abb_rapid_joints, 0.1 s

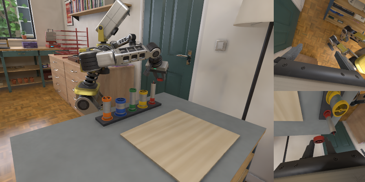R joints 78 98 -68 113 -59 68 -41, 387 -355 214, 38 52 -77, -81 59 0, 35. L joints 103 86 -75 132 -70 100 3, 299 295 226, 11 -13 -98, -74 -68 0, 110. Torso joints 310. Base. Camera 145 -1204 427, 12 94 -32, 99 -11 4
T_ROB_R: MoveAbsJ [78.5,97.9,-67.9,112.6,-59.0,68.0,-41.3], vmax, fine, tool0;
T_ROB_R: g_MoveTo 34.8;
T_ROB_L: MoveAbsJ [102.6,85.6,-74.5,132.5,-69.8,99.7,3.1], vmax, fine, tool0;
T_ROB_L: g_MoveTo 110.0;
Set_torso [310.5];
Set_base [0.0,0.0,0.0];

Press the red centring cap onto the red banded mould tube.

T_ROB_R: MoveAbsJ [78.8,94.8,-66.4,114.0,-57.5,70.6,-42.9], vmax, fine, tool0;
T_ROB_R: g_MoveTo 24.8;
